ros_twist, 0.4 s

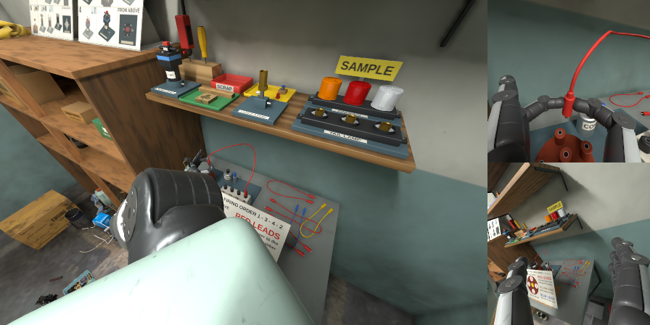R 407 -221 576, 51 86 -7, 80 -50 -34, 126, tips 0 -75 145, 23 74 147, 0 74 147, -23 74 147. L 269 770 165, 97 23 1, 23 -97 -1, 8, tips 0 13 127, 23 -87 141, 0 -12 129, -23 -89 140. Base. Head 61 43. Camera 91 74 811, 35 64 -68, 88 -48 0

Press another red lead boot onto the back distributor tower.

right_twist: {linear: {x: 0.001, y: 0.000, z: 0.000}, angular: {x: 0.00, y: 0.00, z: 0.00}}
right_gripper: {position: 0.126}
right_thumb: {thumb_x: 0.000, thumb_y: 0.000, thumb_z: 0.000}
right_index: {index_x: 0.000, index_y: 0.000, index_z: 0.000}
right_middle: {middle_x: 0.000, middle_y: 0.000, middle_z: 0.000}
right_ring: {ring_x: 0.000, ring_y: 0.000, ring_z: 0.000}
left_twist: {linear: {x: 0.002, y: 0.026, z: -0.054}, angular: {x: -0.20, y: 0.06, z: 0.16}}
left_gripper: {position: 0.000}
left_thumb: {thumb_x: 0.000, thumb_y: 0.000, thumb_z: 0.000}
left_index: {index_x: 0.000, index_y: 0.004, index_z: 0.002}
left_middle: {middle_x: 0.000, middle_y: 0.001, middle_z: -0.003}
left_ring: {ring_x: 0.000, ring_y: 0.000, ring_z: 0.000}
cmd_vel: {linear: {x: 0.000, y: 0.000}, angular: {z: 0.000}}
head: {pan: 0.00, tilt: 0.00}
